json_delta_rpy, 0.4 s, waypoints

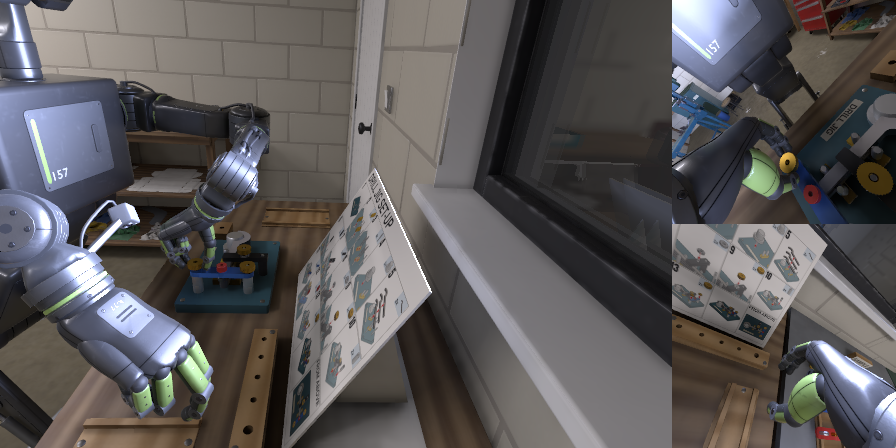R 503 -342 122, -1 0 -100, 100 0 -1, 50, tips 15 14 124, 24 79 125, 6 79 125, -10 41 66, -21 39 59. L 347 -36 89, -1 3 -100, 100 -1 -1, 31, tips 16 -21 124, 24 -66 125, 7 -67 125, -10 -43 56, -22 -42 51. Base. Camera 730 -585 478, -17 89 -43, 98 21 6

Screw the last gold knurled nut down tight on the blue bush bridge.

{"right": {"position": {"x": 0.3, "y": 0.3, "z": 0.0}, "thumb": {"thumb_x": 0.0, "thumb_y": -0.5, "thumb_z": 0.2}, "index": {"index_x": 0.0, "index_y": 0.1, "index_z": 0.0}, "middle": {"middle_x": 0.0, "middle_y": 0.3, "middle_z": -0.1}, "ring": {"ring_x": 0.0, "ring_y": -0.2, "ring_z": -0.6}, "little": {"little_x": 0.5, "little_y": 0.2, "little_z": -0.6}}, "left": {"position": {"x": 0.6, "y": 1.5, "z": 1.7}, "rotation": {"roll": -0.2, "pitch": -0.4, "yaw": 36.2}, "grip": 0.33, "thumb": {"thumb_x": -0.5, "thumb_y": -1.5, "thumb_z": 0.0}, "index": {"index_x": 0.0, "index_y": -3.5, "index_z": 0.0}, "middle": {"middle_x": 0.0, "middle_y": -2.6, "middle_z": 0.0}, "ring": {"ring_x": 0.5, "ring_y": 3.2, "ring_z": 4.7}, "little": {"little_x": 1.0, "little_y": 1.6, "little_z": 4.6}}}
